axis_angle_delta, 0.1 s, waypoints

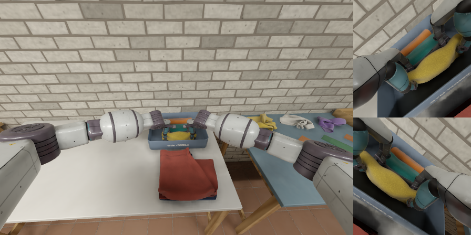R 806 -101 856, -2 1 -100, 99 16 -2, 23, tips 21 35 153, 30 78 154, 6 79 154. L 802 72 856, -2 -1 -100, -99 14 2, 26, tips 21 -34 153, 30 -81 154, 6 -81 154. Base. Head 0 38. Camera 174 0 1503, 79 0 -62, 0 -100 0

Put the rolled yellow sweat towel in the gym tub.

right position: -0.5 0.0 -0.6; rotation: -0.01 1.00 0.01 3.5; gripper: 2.0; thumb: 0.0 0.1 0.0; index: 0.0 -0.1 0.0; middle: 0.0 0.0 -0.1
left position: -0.6 0.0 -0.7; rotation: 0.01 1.00 0.04 3.5; gripper: 2.6; thumb: -0.1 0.0 0.0; index: 0.0 0.1 0.1; middle: -0.1 -0.1 0.0
base: 0.0 0.0 0.0
